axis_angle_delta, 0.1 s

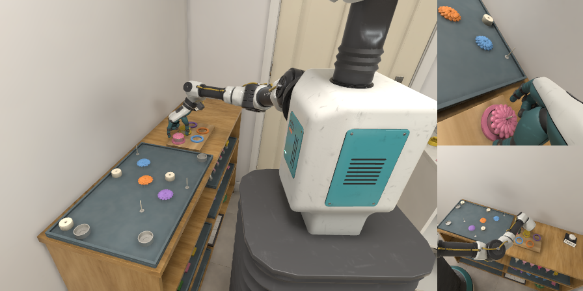R 400 -648 61, 1 0 -100, 94 34 1, 47, tips 15 4 125, 15 89 126, 7 44 74, -10 40 66, -21 40 60. Base. Camera 234 415 650, -3 -85 -52, -100 1 4

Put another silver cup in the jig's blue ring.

position: 0.0 0.0 1.1; gripper: 4.7; thumb: 0.0 0.0 0.0; index: 0.0 0.1 0.0; middle: 0.0 0.0 0.0; ring: 0.0 0.0 0.0; little: 0.0 0.0 0.0
base: 0.0 0.0 0.0
